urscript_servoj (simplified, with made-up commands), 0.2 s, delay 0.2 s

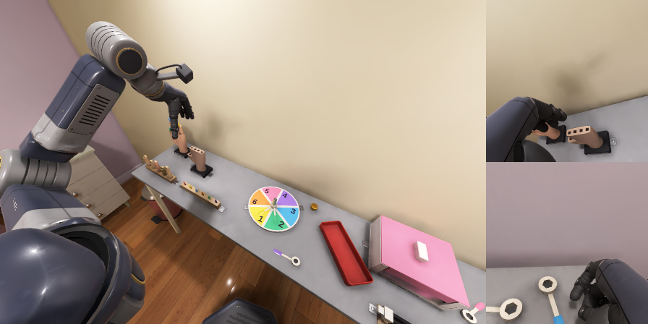R joints -77 -45 115 67 3 -61 103, 258 -776 33, 40 -31 -86, -62 -78 -1, 24, tips 16 20 106, 16 74 107, 6 44 74, -10 40 66, -21 39 60. L joints 65 94 -50 97 75 -100 35, 485 336 396, 0 0 -100, -99 -16 0, 96, tips 15 12 123, 21 -106 124, 4 -106 125, -13 -107 122, -28 -104 102. Torso joints 588. Base. Camera 111 24 655, 70 22 -68, 30 -95 0
right: servoj([-1.3465, -0.7890, 2.0007, 1.1703, 0.0437, -1.0677, 1.7965])
right: rq_move(192)
right: set_thumb([0.016, 0.020, 0.106])
right: set_index([0.016, 0.074, 0.107])
right: set_middle([0.006, 0.044, 0.074])
right: set_ring([-0.010, 0.040, 0.066])
right: set_little([-0.021, 0.039, 0.060])
left: servoj([1.1395, 1.6406, -0.8687, 1.6870, 1.3023, -1.7499, 0.6067])
left: rq_move(0)
left: set_thumb([0.015, 0.012, 0.123])
left: set_index([0.021, -0.106, 0.124])
left: set_middle([0.004, -0.106, 0.125])
left: set_ring([-0.013, -0.107, 0.122])
left: set_little([-0.028, -0.104, 0.102])
set_torso([0.588])
set_base([0.000, 0.000, 0.0000])

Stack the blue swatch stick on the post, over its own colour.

right: servoj([-1.4799, -0.9135, 2.0496, 0.8615, 0.1140, -0.9286, 1.8070])
right: rq_move(193)
right: set_little([-0.022, 0.039, 0.060])
set_base([0.000, 0.000, 0.0001])
